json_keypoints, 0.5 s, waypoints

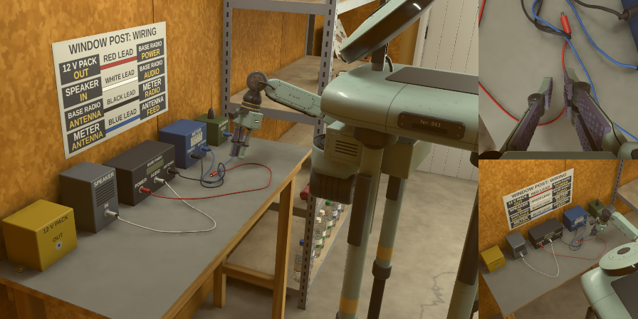R 641 -173 911, 7 29 -95, 97 -24 0, 16. Base. Camera -191 1105 1531, 50 -77 -39, -83 -55 3
{"arm": {"points": [632.0, -207.8, 1025.6, 623.1, -168.5, 911.1, 658.0, -177.3, 911.1]}, "base": [0.0, 0.0, 0.000]}

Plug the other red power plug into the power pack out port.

{"arm": {"points": [655.6, -152.9, 1000.3, 637.8, -149.0, 880.3, 673.6, -153.6, 880.3]}}
